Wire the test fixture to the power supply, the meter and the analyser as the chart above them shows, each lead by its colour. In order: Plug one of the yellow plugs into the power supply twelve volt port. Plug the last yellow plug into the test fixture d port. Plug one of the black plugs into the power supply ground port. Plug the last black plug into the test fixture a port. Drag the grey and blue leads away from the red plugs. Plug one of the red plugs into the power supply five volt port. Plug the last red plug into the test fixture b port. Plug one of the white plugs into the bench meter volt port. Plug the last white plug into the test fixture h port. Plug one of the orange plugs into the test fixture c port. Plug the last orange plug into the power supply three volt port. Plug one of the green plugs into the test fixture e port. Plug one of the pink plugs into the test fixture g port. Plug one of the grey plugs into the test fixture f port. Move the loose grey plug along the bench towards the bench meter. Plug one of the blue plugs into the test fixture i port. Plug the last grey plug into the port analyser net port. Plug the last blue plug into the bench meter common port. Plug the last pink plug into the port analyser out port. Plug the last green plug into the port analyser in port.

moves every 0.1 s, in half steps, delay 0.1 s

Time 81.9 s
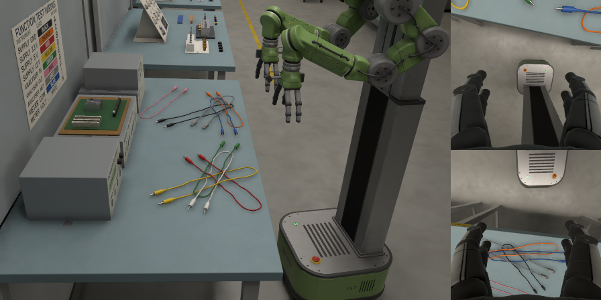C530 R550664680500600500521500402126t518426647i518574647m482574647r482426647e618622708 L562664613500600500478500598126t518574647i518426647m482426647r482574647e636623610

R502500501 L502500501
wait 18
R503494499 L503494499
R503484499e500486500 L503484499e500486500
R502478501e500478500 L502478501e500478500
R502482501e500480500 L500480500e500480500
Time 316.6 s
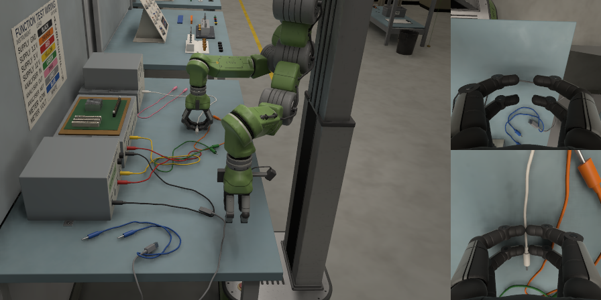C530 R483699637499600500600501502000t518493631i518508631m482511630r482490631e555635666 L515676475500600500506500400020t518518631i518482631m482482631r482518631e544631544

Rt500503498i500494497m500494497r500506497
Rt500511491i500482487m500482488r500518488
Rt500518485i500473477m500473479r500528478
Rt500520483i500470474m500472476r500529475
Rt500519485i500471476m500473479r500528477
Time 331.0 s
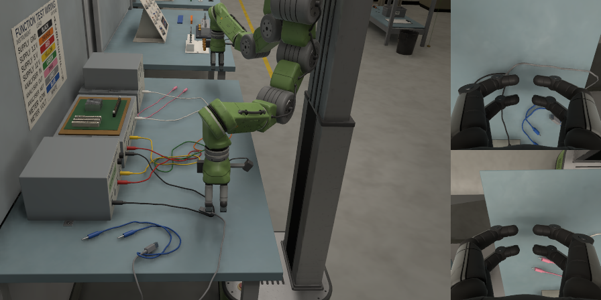C530 R499676747500600500507500400021t519482630i518518631m482518631r482482630e536628681 L501680491503600500500500400020t518518631i518482631m482482631r482518631e543633552

L420522599500508496500
L425520602500510496500
L437516609500514496500
L454512617501518498500
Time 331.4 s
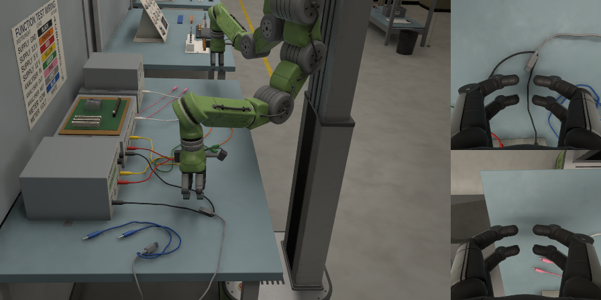C530 R498676747500600500507500400021t519482630i518518631m482518631r482482630e536628681 L487683510507600500494500400020t518518631i518482631m482482631r482518631e542635556

L478508623501522498500
L497504625501526498500
L507500629503528499500
L512500629503528499500
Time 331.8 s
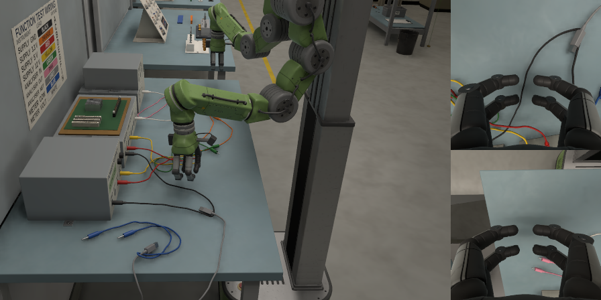C530 R498676747500600500507500400021t519482630i518518631m482518631r482482630e536628681 L482685535509600497478499402020t518518631i518482631m482482631r482518631e547636562

L513500627503528499500
L513500627503528499500
L511500626501528498500
L511500626501528498500
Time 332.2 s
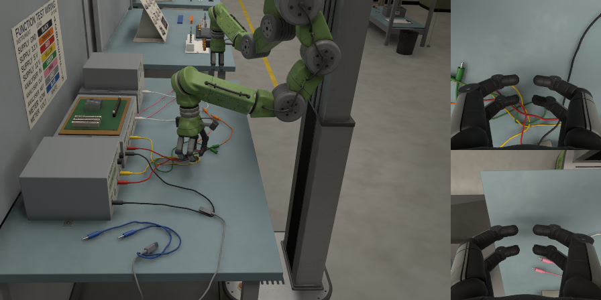C530 R498676747500600500507500400021t519482630i518518631m482518631r482482630e536628681 L484685565509599495457499410020t518518631i518482631m482482631r482518631e555636564

L511500626503526499500
L511500626503526499500
L511498626501528498500
L512498629501528498500
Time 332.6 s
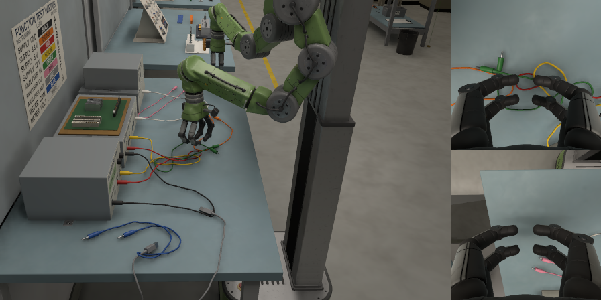C530 R498676747500600500507500400021t519482630i518518631m482518631r482482630e536628681 L486685588509599493442499418020t518518631i518482631m482482631r482518631e552637564

L510498628501528498500
L510498628502528497500
L510498628504528498500
L510498628503526499500
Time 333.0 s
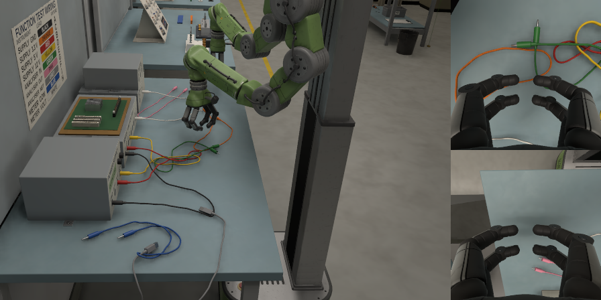C530 R498677747500600500507500400021t519482630i518518631m482518631r482482630e536628681 L488685618509599490425500433020t518518631i518482631m482482631r482518631e540636575

L510498628501526498500
Re501488498 L510496628501528498500e473492547
L508496627503528499500
L507498629500528500500
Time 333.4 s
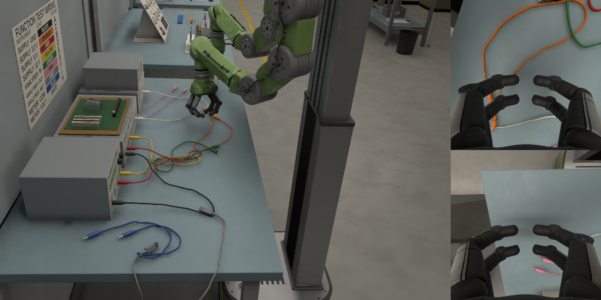C530 R498677747500600500507500400021t519482630i518518631m482518631r482482630e536626681 L490685644507599488414500449020t518518631i518482631m482482631r482518631e532633591

L507500629500526500500
L509506618503526499500
L507520580503518499500
L505532540
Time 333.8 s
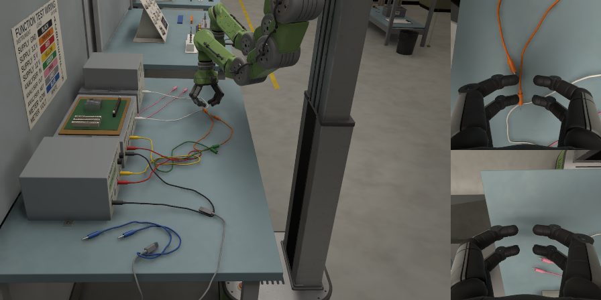C530 R498677748500600500507500400021t519482630i518518631m482518631r482482630e536626681 L491687667506599485407501464020t518518631i518482631m482482631r482518631e526625609

L503526511
hold
L501498498502502501500
L501498498
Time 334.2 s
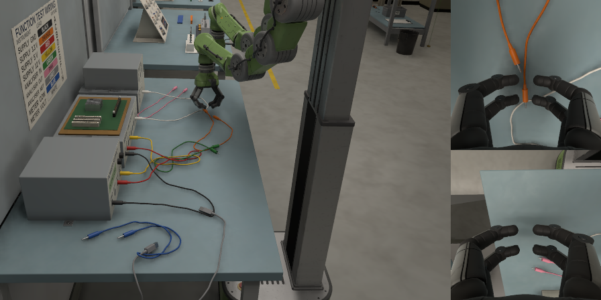C530 R498676747500600500507500400021t519482630i518518631m482518631r482482630e536626681 L491690669506599486406501465020t518518631i518482631m482482631r482518631e526625611

hold
hold
hold
hold
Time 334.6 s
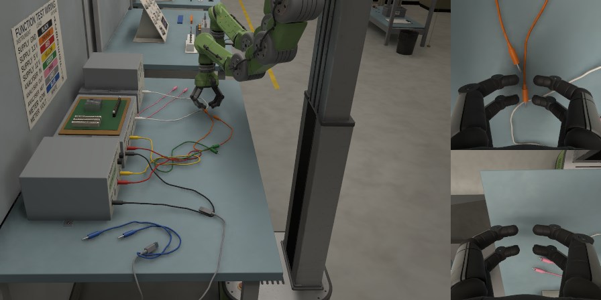C530 R498677747500600500507500400021t519482630i518518631m482518631r482482630e536626681 L491690669506599486406501466020t518518631i518482631m482482631r482518631e526625611

L501498494
hold
hold
hold
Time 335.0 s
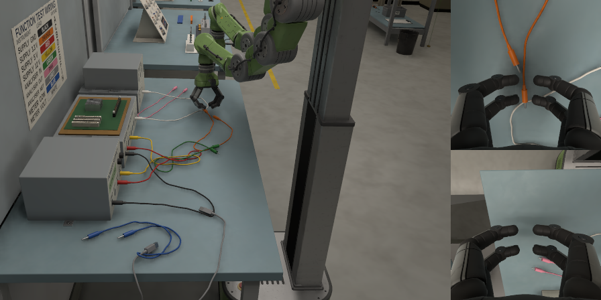C530 R498676747500600500507500400021t519482630i518518631m482518631r482482630e536626681 L491690669506599486406501466020t518518631i518482631m482482631r482518631e526625610

L511514493500492500500
L519530488500486500500
L517540487500490500500
L508536493502496501500
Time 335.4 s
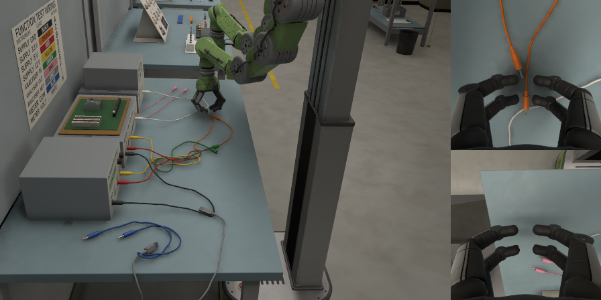C530 R498677747500600500507500400021t519482630i518518631m482518631r482482630e536626681 L493696667506599486408500460020t518518631i518482631m482482631r482518631e527627609

L504524498
L503508499
hold
hold
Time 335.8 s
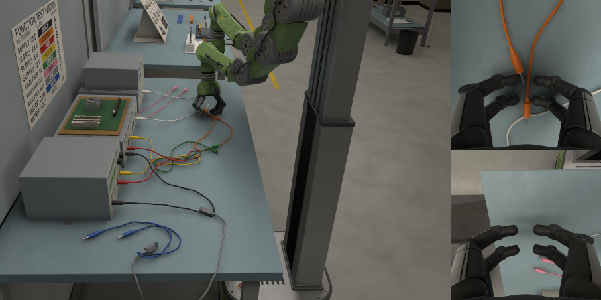C530 R499676747500600500507500400021t519482630i518518631m482518631r482482630e536626681 L493698667506599487409500459020t518518631i518482631m482483630r482517630e527627608

Lt500494500i500505500m500504501r500496501
hold
Li500505500
Lt500497500i500505500m500504501r500496501
Lt500497500i500505500m500504501
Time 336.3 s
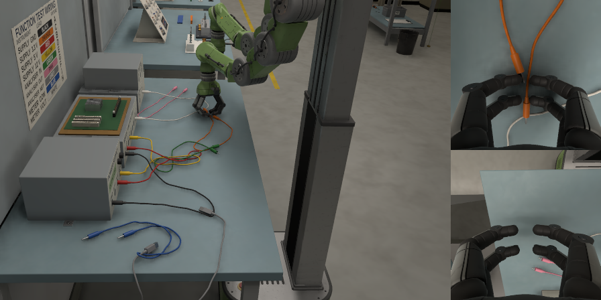C530 R498677747500600500507500400021t519482630i518518631m482518631r482482630e536626681 L493698667506599488409500460010t518513630i518486631m482487629r482514629e527628608

Lt500497500i500505500r500496501
Lt500497500i500505500m500504501r500496501
Lt500496500i500505500m500499501r500501501
Lt500496500i500501500r500502501
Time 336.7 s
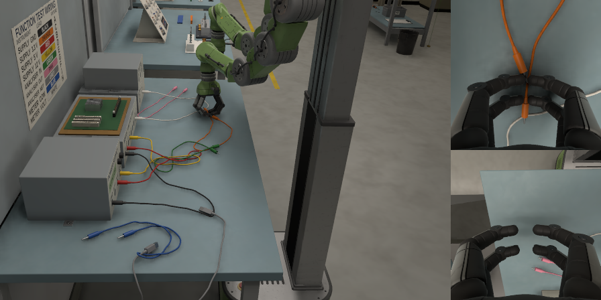C530 R498676747500600500507500400021t519482630i518518631m482518631r482482630e536626681 L493698667506599488409500460001t518509631i518492631m482490630r482510630e527628608

Lt500497497i500507495m500506497r500494497
Lt500490491i500519485m500518489r500482489
Lt500489491i500520485m500519489r500481489
Li500520486
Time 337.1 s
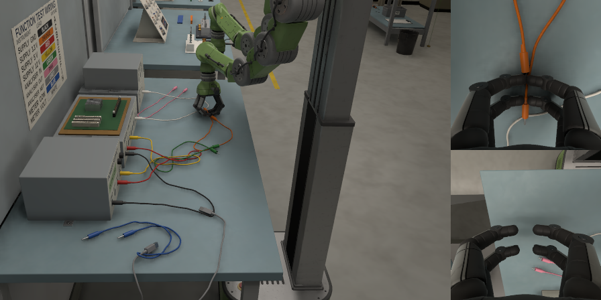C530 R498677747500600500507500400021t519482630i518518631m482518631r482482630e536626681 L493698667506599487409500460000t518507630i518494630m482492628r482509628e527628608

L502498497t500488492m500518489r500482489
L502496497t500488491i500520485
L502494497t500487491i500521484m500520488r500480488
Lt500486490i500522483m500520486r500480487
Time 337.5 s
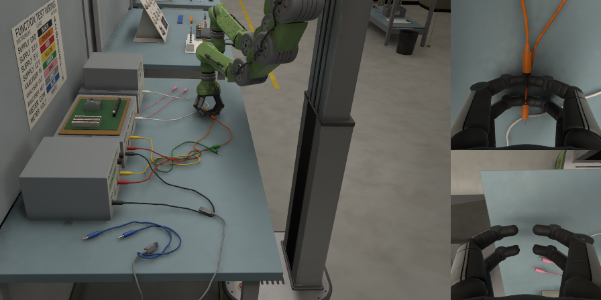C530 R498677747500600500507500400021t519482630i518518631m482518631r482482630e536626681 L493698667506599487409500460000t519507630i518494630m482492629r482508628e527628608

Li500523483m500521486r500479486
L504488498502500501500t500485489i500523482m500522485
L504474498505500503500
L501468498513500505500
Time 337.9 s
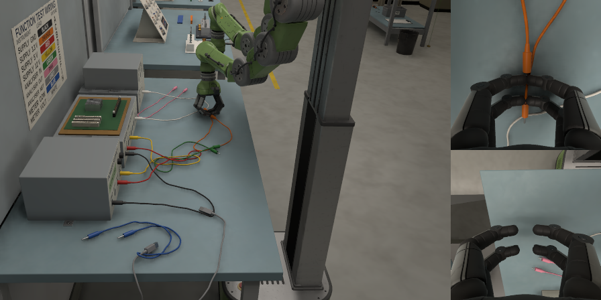C530 R498677747500600500507500400021t519482630i518518631m482518631r482482630e536626681 L494696667506599488409501460000t519507630i518494631m482493629r482508629e528628607

L501470498520500509500
L502478497520500509500
hold
hold
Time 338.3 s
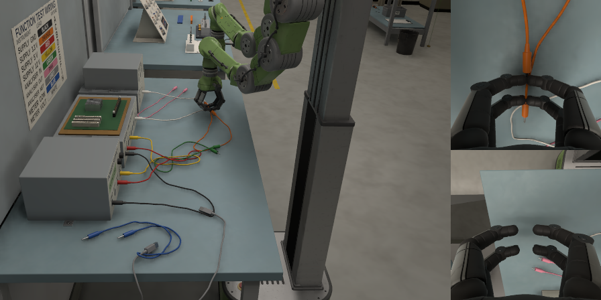C530 R498676747500600500507500400021t519482630i518518631m482518631r482482630e536626681 L493691667500600500408500460000t519507630i518494631m482493630r482508629e532633600

hold
hold
hold
hold
